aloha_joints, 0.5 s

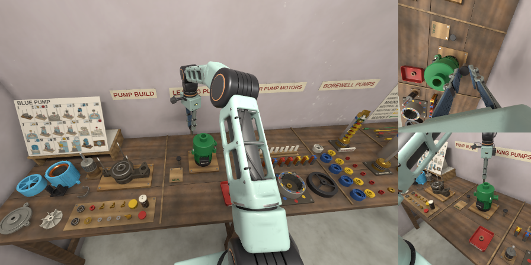R joints 8 54 22 58 -19 71 -101, 674 30 232, 0 0 -100, 92 39 0, 26. Torso joints 436. Base. Camera 2 119 779, 73 -14 -66, -19 -98 0
[0.137, 0.945, 0.386, 1.014, -0.328, 1.242, -1.760, 0.19, 0.436, 0.000, 0.000, 0.000]

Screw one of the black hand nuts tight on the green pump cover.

[0.327, 0.933, 0.585, 1.088, -0.490, 1.249, -2.799, 0.14, 0.436, 0.000, 0.000, 0.000]
